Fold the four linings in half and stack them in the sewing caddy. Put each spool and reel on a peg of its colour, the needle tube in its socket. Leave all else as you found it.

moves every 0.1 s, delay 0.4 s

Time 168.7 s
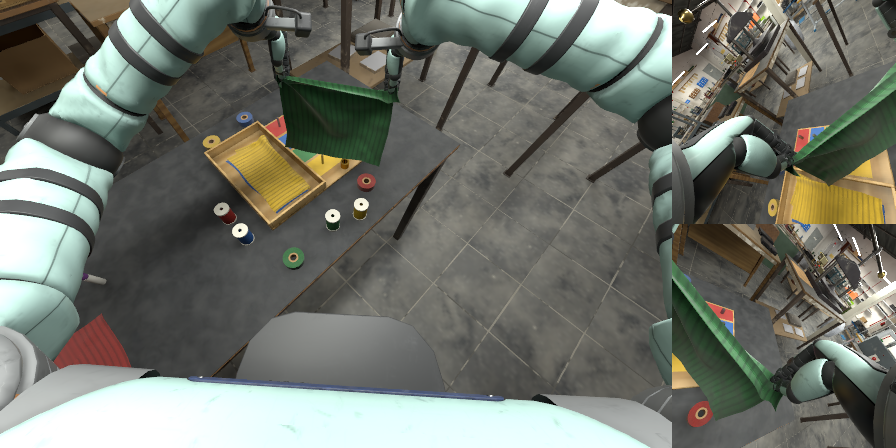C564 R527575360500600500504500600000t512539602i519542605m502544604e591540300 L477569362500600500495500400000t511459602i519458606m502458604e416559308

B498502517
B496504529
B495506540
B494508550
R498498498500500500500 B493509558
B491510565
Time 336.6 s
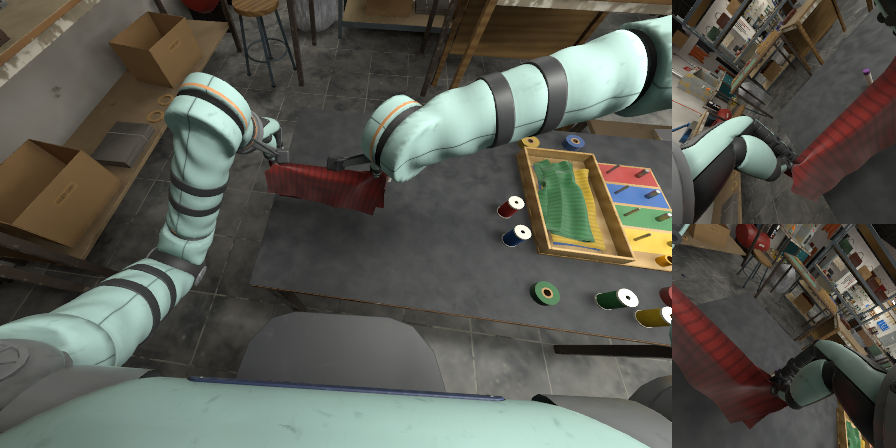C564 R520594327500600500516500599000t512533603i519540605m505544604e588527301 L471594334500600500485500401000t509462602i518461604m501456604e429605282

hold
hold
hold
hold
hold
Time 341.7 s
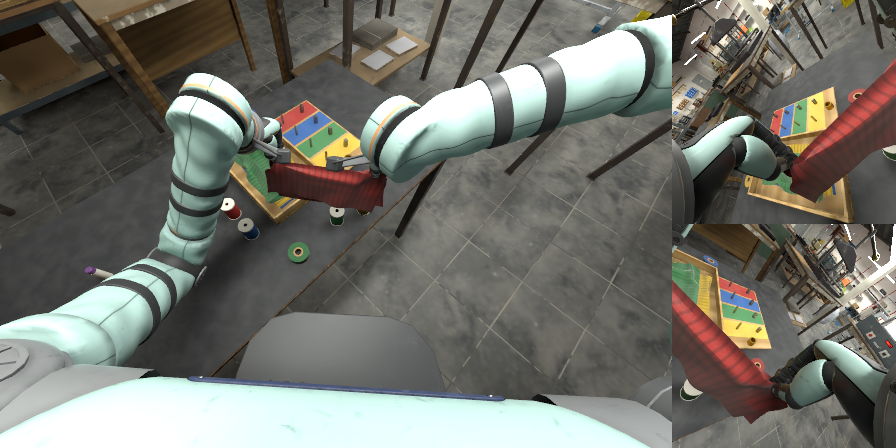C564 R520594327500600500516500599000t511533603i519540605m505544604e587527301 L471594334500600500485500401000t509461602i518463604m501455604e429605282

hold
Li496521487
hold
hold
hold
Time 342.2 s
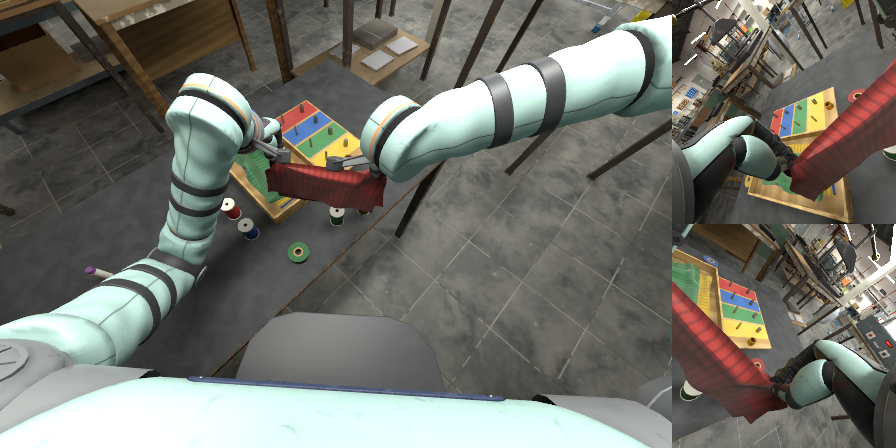C564 R520594327500600500516500599000t511533603i519540605m505544604e587527301 L471594334500600500485500401000t509461602i518463604m501455604e429605282

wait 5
R498495500500501500500 L497496501500501500500e494496503
R495493500500502501500 L494495503500502501500e488493505
R491495501500503501500 L490496506500503501500e483491506
R489498502500503501500 L488498509500504501500e480489506
R486498503500504502500 L486498511500504502500e479488505
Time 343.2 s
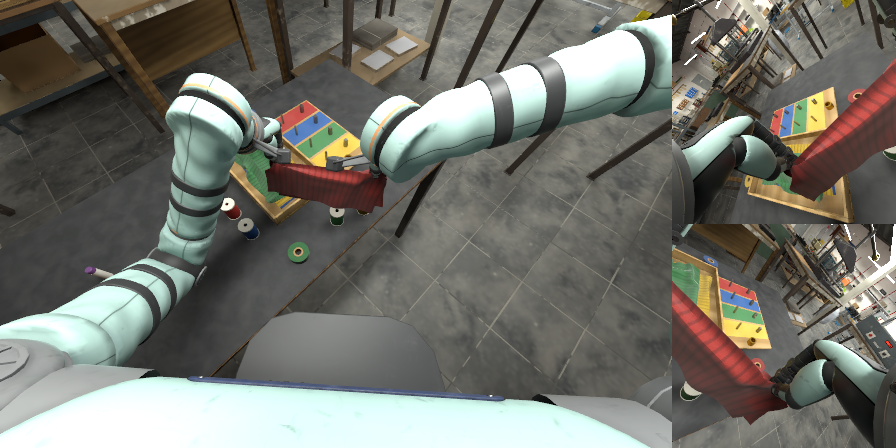C564 R519594327500600500516500599000t511533603i519540605m505544604e587527301 L471594335500600500485500401000t509461602i518463604m501455604e429605282

R483498503499505503500 L484497513500505502500
R480498503499506503500 L482497515499506502500
R478498503500507503500 L480498517499507503500
R476498505500508503500 L478498519500508504500
R474498505500508503500 L477498520500508504500
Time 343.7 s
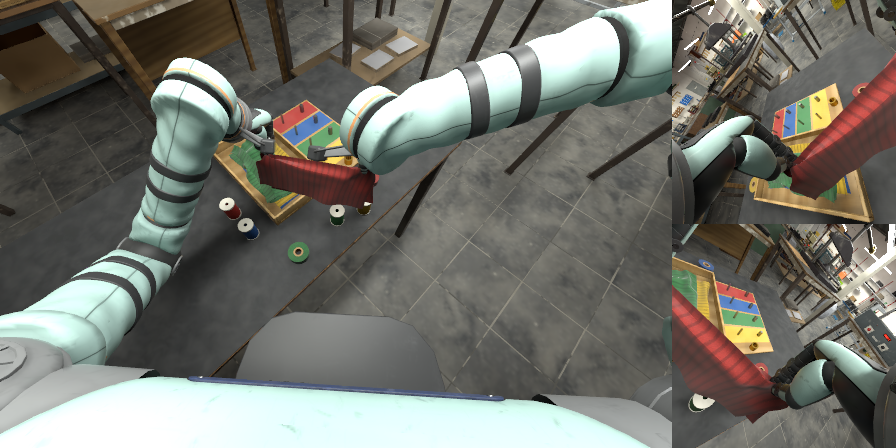C564 R513593328497600499522501597000t511533603i519540605m505544604e582526303 L466593340497600499478499402000t509461602i518463604m501455604e420600285

R474498505500508503500 L478498519500508503500
R474498505499508504500 L479498519500508503500
R474498505499508504500 L479497519500508504500e499493506
R474498505500508504500 L479497519500508504500
R473498505500507504500 L480498519500509504500
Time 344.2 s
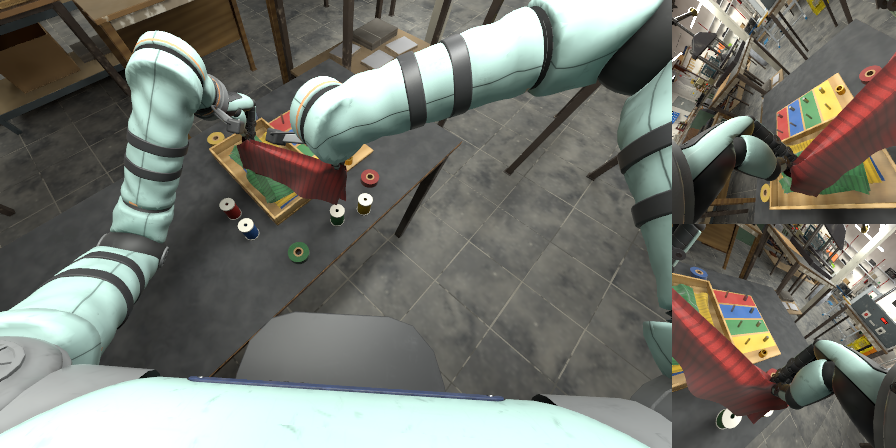C564 R500593331492600499535504593000t511533603i519540605m505545604e568526305 L455593350492600498465495406000t509461602i518463604m501455604e415597287

R473498505500507504500 L480498519500508504500
R473498505500508503500 L480498519500508504500
R473499505500508503500 L480498518500508503500
R474501505500508504500 L481500517500508503500
R475503505500507504500 L483502516500507504500
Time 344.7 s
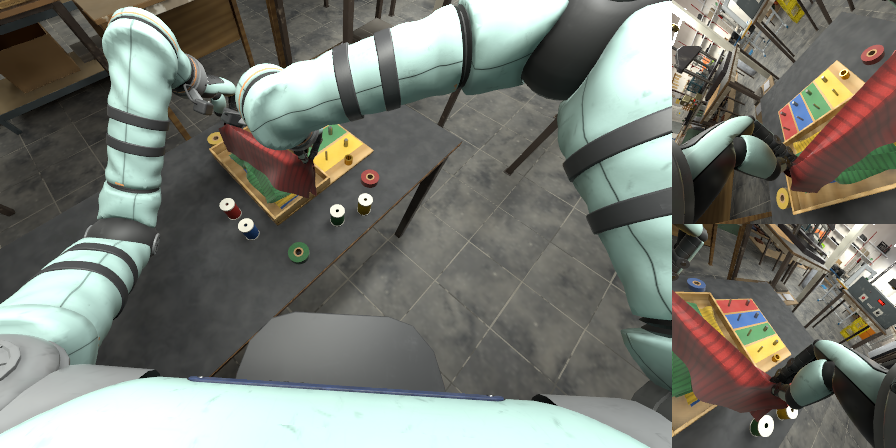C564 R484593335485599499549509587000t511533603i519540605m505545604e552527306 L443593361485599498451491413000t509461602i518463604m501455604e413592290

R478505504500506503500m499491495 L485504515500507504500
R481505504500505503500 L487506513500506503500
R483506503500505503500 L489506510500505502500
R486506502500504502500t506530483 L491505508500504502500
R490506501500503502500 L493505506501503502500
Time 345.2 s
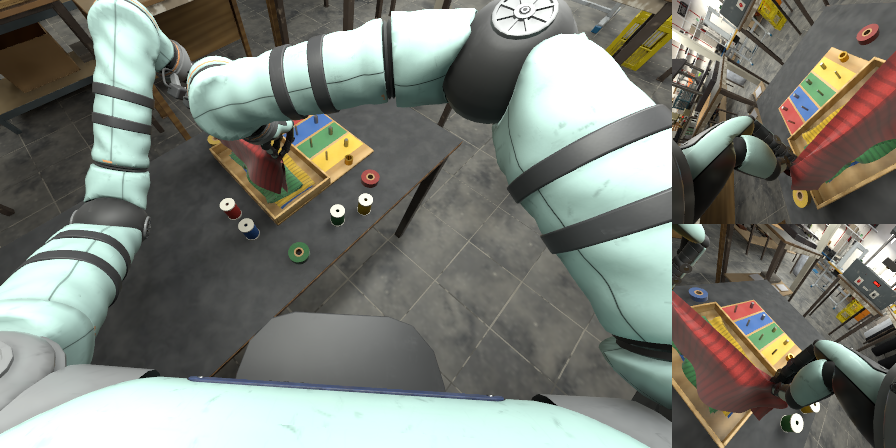C564 R470595339480598500560513579000t511534603i519540605m505545604e537531303 L433594371479598499440487421000t509460602i518463604m501455604e412586294

R493505500 L496505504501502501500
R497502499501501501500 L498503501
L500499500500501501500
L501498499
hold
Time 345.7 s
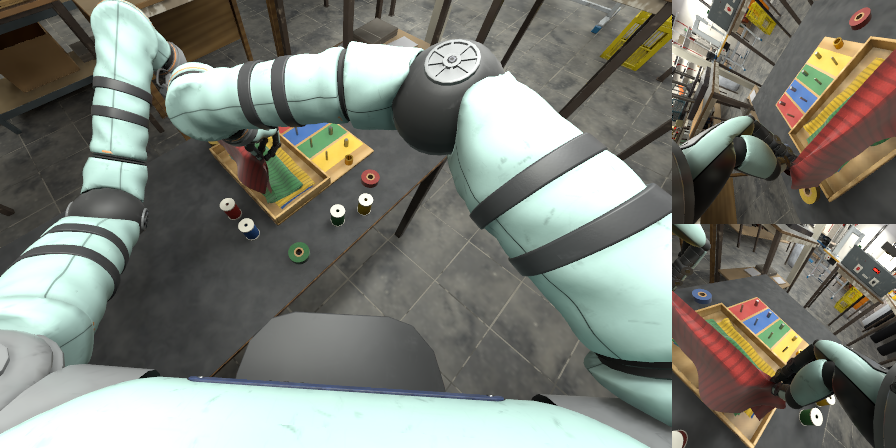C564 R461599341476597500566516574000t511534603i519540605m502543603e526537299 L427599377476597501435485426000t509460602i518463604m501455604e413583296

hold
hold
hold
hold
hold
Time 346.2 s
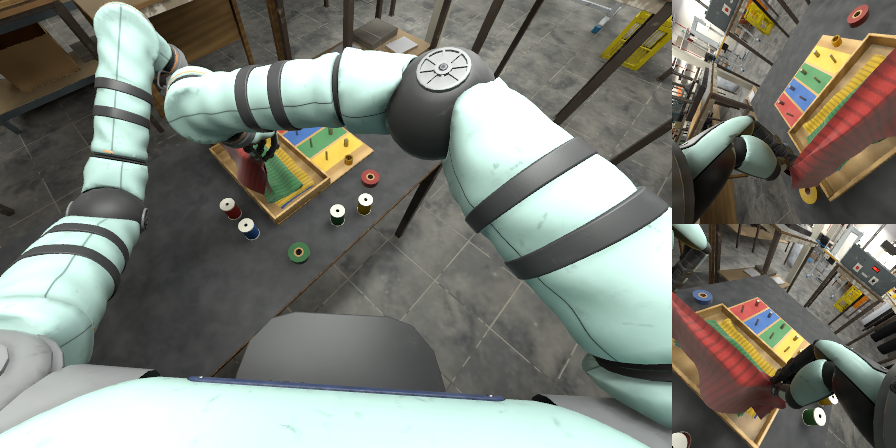C564 R460600342476597501566516573000t511534603i519540605m502543603e525538299 L427600377476597501434484427000t509460602i518463604m501455604e413583296

Re501510501
R501499498e503515501
R502500498e502513501 L501499499501500500500
R503502500502500498500 L501501499502500498500
R504505501503500497500 L502504500503500497500
R505509502503500497500 L502509500503500497500
R506513502503500497500 L502513499503500497500e504511495
R505516501503500498500 L502515499503500498500
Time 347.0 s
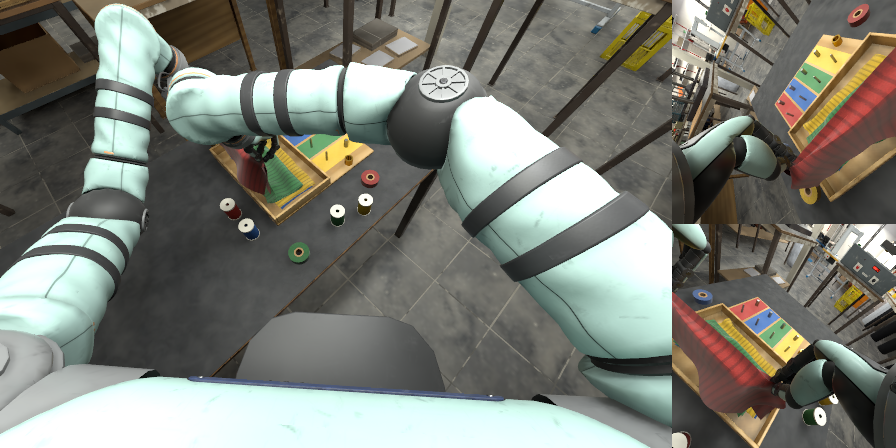C564 R461600342476597501566515573000t511534603i519540605m502543603e526542299 L427600377476597502434485426000t509460602i518463604m501455604e413583296

R504516500502499498500 L502515500502500498500
R505513501 L503512501
R505509502 L505509502
R505507501 L505507503
R505507500 L505506502
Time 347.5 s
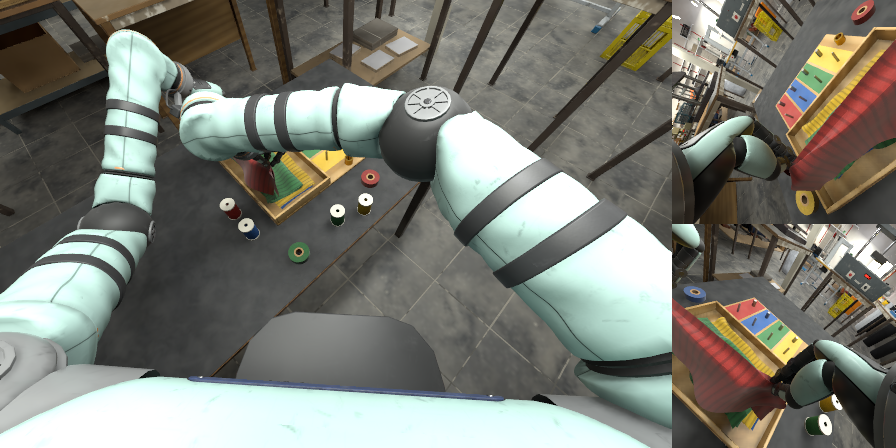C564 R463607344481598507567508574000t511534603i519540605m502543603e524546298 L428607378481598506434492426000t509460602i518463604m501455604e413588293

R502506498 L502506500
R499506496 L499506498
R496506494 L497505495
R496505492 L497504495
R498504494e497509497 L498503496
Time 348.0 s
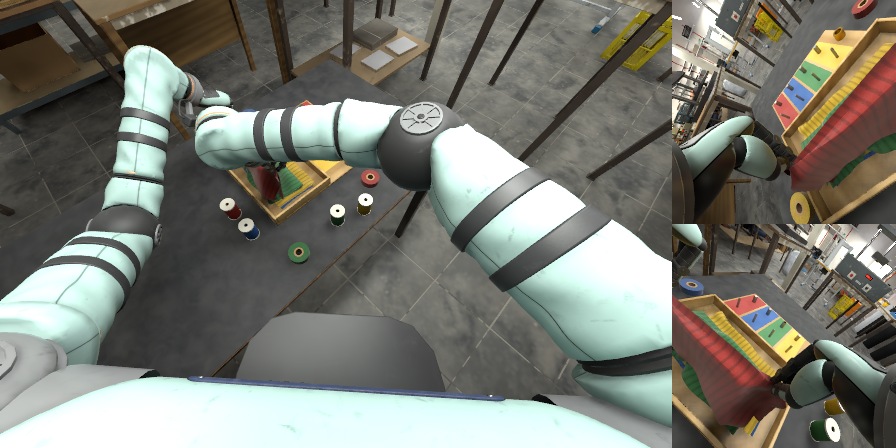C564 R464613345482598507566507574000t511534603i519540605m502543603e524550298 L430613380482598507434493426000t509460602i518463604m501455604e415590292

R499502496e498510497 L500502498
L501500499
R502499498
hold
hold
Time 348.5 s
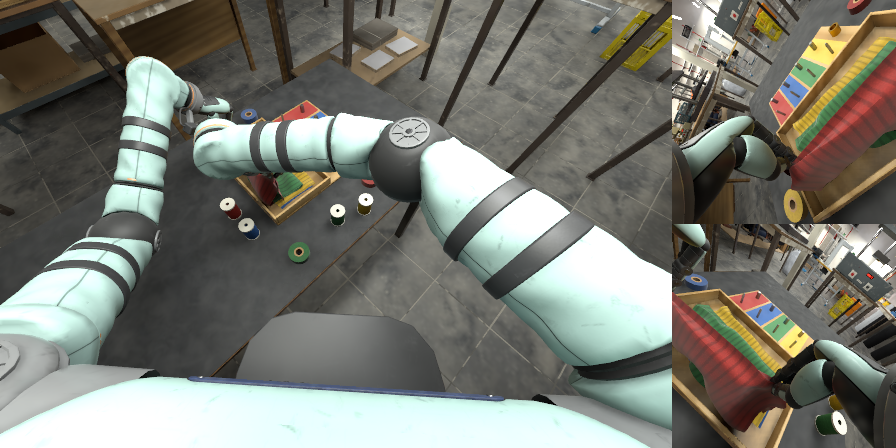C564 R462617343482598507566507574000t511534603i519540605m502543603e522553297 L428616378482598507434493426000t509460602i518463604m501455604e415592290

hold
hold
hold
hold
hold
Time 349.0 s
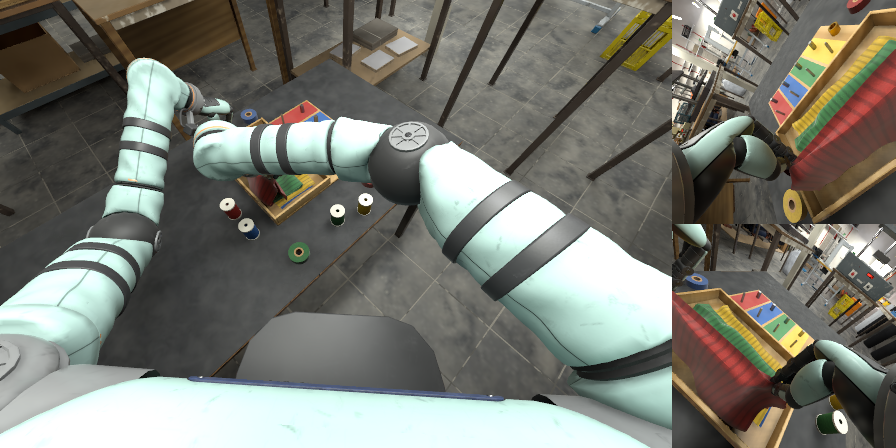C564 R462617343482598507566507574000t511534603i519540605m502543603e522554296 L428617378482598507434493426000t509460602i518463604m501455604e414592290

hold
hold
hold
hold
R501493498499500501500 L501494499500500501500
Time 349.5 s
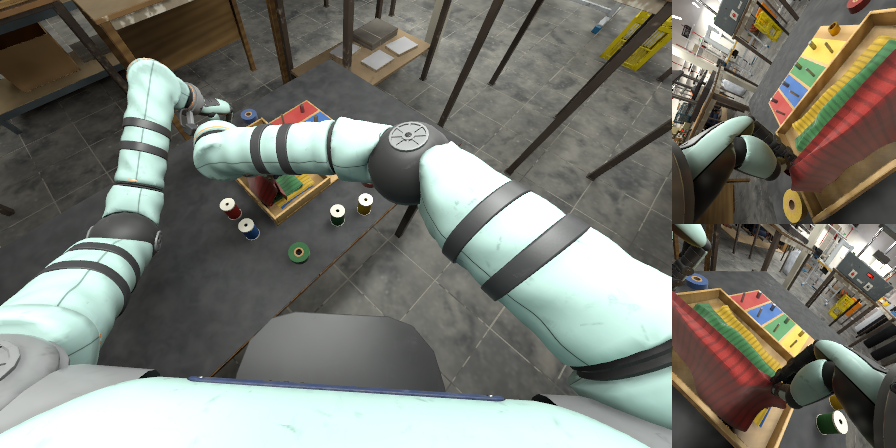C564 R462617343482598507566507574000t511534603i519540605m502543603e522554296 L428617378482598507434493426000t509460602i518463604m501455604e414592290

R502487498499500502500 L501489499499500502500
R502482498498500503500 L501483499498500503500
R501478498497500503500e504485505 L501479498497500503500
R500475497497500503500e503479504 L500477498497500503500
R500475497497500503500e503481503 L499478498497500503500
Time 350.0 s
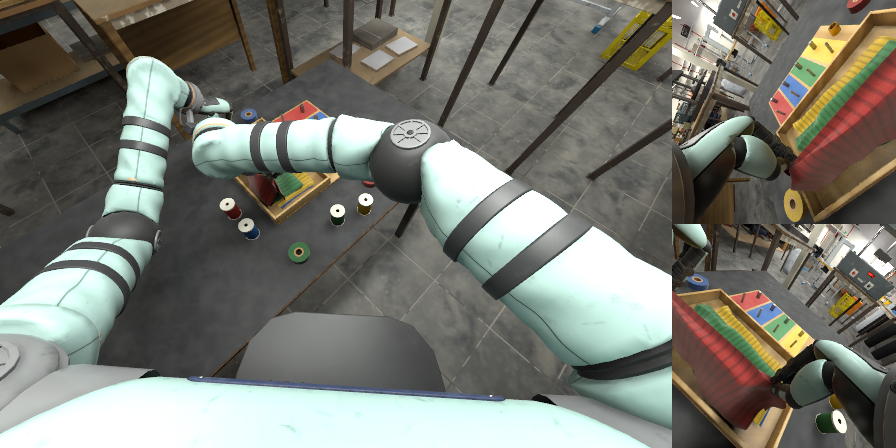C564 R462616343482598506566508574000t511534603i519540605m502543603e522554297 L428616378482598507434493426000t509460602i518463604m501455604e414592290

R499479495497500503500e502485502 L499480497497501504500
R498484494497500504500e500485501 L498484496497501504500
R497489494497500503500 L497489496497500503500
R497493494498500502500 L497493495
R496498494 L497498495499500501500
